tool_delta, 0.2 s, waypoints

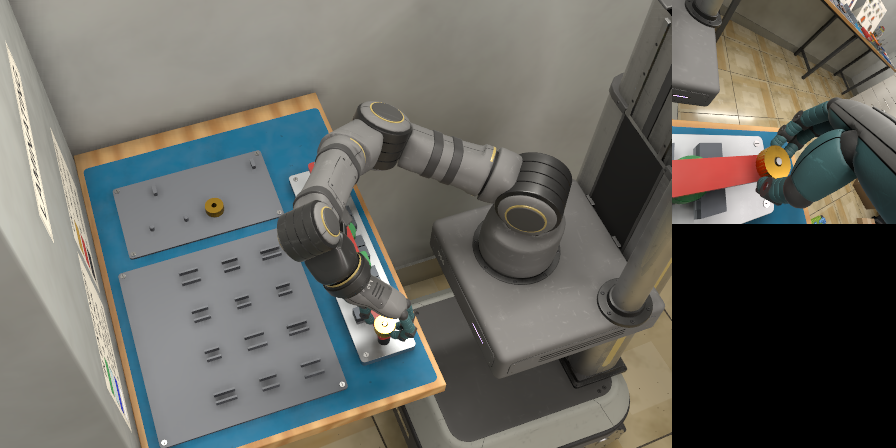R 65 1100 562, 0 100 1, 90 0 -43, 28, tips 12 18 104, 20 58 104, 5 59 104. Base. Camera 1980, 0 83 55, 100 0 0

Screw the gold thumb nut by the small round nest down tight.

R499500499500499482498t500501500i500498500m500500501 B500500500
